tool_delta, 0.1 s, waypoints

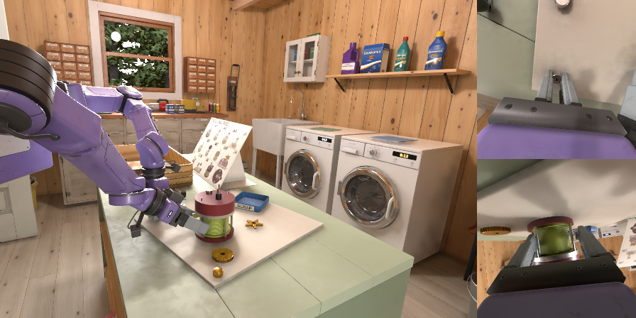R -102 342 681, 70 56 44, -53 0 85, 80. L -243 368 768, 0 100 0, 71 0 -70, 18. Base. Camera 394, 1 23 97, 100 -4 0

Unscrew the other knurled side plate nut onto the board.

R500499499500500501491 L500500501500500499511 B500500500
